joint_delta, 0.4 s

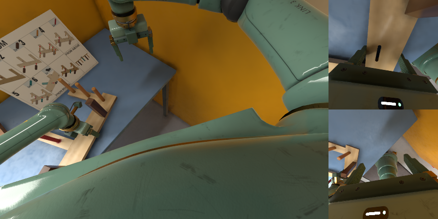R joints 92 12 -90 77 123 -110 100, 513 -44 267, -1 -1 -100, 1 -100 1, 110. L joints 37 56 -69 107 80 -88 42, 347 286 26, -5 3 -100, -56 -83 1, 85. Torso joints 415. Base. Camera 112 -37 629, 36 -11 -93, -30 -95 -1

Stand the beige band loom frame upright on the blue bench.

R500502500502500500501500 L532522512567540450603490 B500500500
